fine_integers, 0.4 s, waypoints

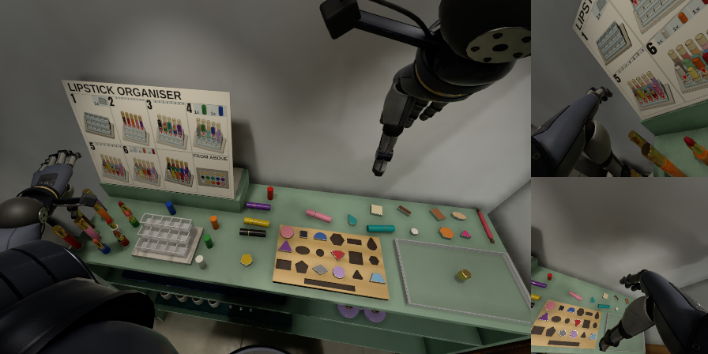R 438 -23 414, 0 1 -100, 100 0 0, 96, tips 15 -12 123, 21 106 124, 4 106 125, -13 107 122, -28 104 102. L 291 663 134, 29 39 -88, -70 -54 -47, 96, tips 8 36 105, 21 -130 107, 4 -130 108, -13 -130 104, -30 -124 85. Base. Camera 118 21 643, 60 28 -75, 41 -91 -1
43809,-2250,41439,-22183,-22180,-113,9600,1493,-1204,12306,2111,10564,12424,394,10632,12533,-1255,10667,12163,-2816,10435,10223,29087,66306,13371,-23948,11253,-1326,9600,771,3552,10513,2111,-12979,10704,386,-13009,10822,-1279,-13039,10441,-3037,-12372,8507,0,0,0

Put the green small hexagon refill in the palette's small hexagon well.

44083,-1249,41452,-22215,-22212,-1,9600,1492,-1200,12307,2113,10562,12425,393,10631,12533,-1256,10666,12164,-2816,10434,10224,29249,67129,12923,-23958,11120,-1440,9600,1616,3636,10655,2095,-13003,10667,388,-13020,10818,-1277,-13050,10434,-3060,-12509,8398,-23,-1,10
